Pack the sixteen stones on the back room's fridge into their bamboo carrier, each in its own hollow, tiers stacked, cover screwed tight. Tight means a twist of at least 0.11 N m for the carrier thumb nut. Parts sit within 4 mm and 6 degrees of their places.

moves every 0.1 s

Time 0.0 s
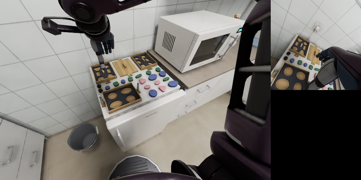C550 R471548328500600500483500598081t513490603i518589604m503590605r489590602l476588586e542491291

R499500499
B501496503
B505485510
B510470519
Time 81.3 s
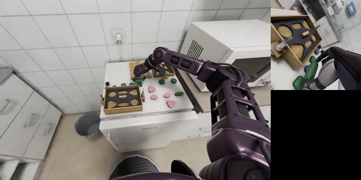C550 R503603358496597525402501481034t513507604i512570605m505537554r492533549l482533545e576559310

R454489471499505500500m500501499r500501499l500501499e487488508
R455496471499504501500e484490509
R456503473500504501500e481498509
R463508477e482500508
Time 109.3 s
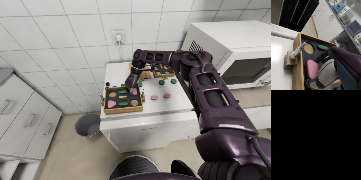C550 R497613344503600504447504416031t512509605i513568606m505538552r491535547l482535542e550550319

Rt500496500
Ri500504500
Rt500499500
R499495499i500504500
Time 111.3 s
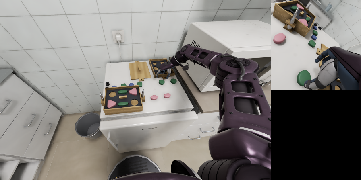C550 R546611373500600500401500515036t513506605i513572606m505537562r492534555l482533550e577551309

R506502504
R500500500
hold
hold
hold
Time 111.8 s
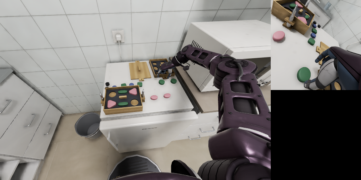C550 R546611374500600500401500515036t513506605i513572606m505537562r492534555l482533550e577552309

hold
hold
hold
R499498499
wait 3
R499508499
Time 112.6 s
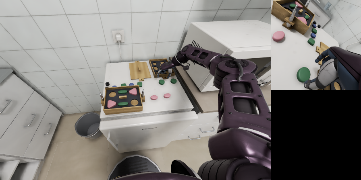C550 R546611374500600500401500515036t513506605i513572606m505537562r492534555l482533550e577552309

R499517498
R499523498
R500523499t500504500i500496500
R499518499
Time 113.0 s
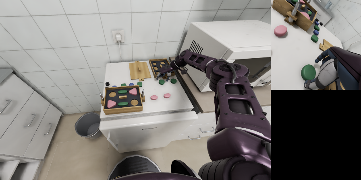C550 R546619374500600500401500515035t513507605i513571606m505537562r492534555l482533550e576557310

R499512499i500496500
R499506499t500504500i500496500
Ri500495500
Rt500504500i500495500
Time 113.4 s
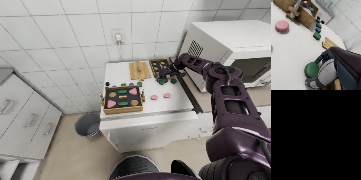C550 R546623374500600500401500515027t513512605i513566606m505537562r492534555l482533550e574559310

Rt499504500i499495500
Rt499501500i499500500
Rt500504499i500495499
Rt501509498i502491498m500500498r500500498l500500498
R497493498t501512498i502487497m500500497
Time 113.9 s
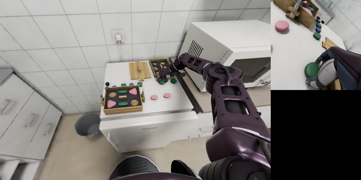C550 R546623374500600500401500515024t513513604i513563605m505537561r492534554l482533549e574559310

R493482496500499500500r500500497l501500498
R482472491500496500500t501513498i501488498m500500497l501500498
R467469485500492500500r500500498
R455471481500489500500m500500497r500500498l500500498
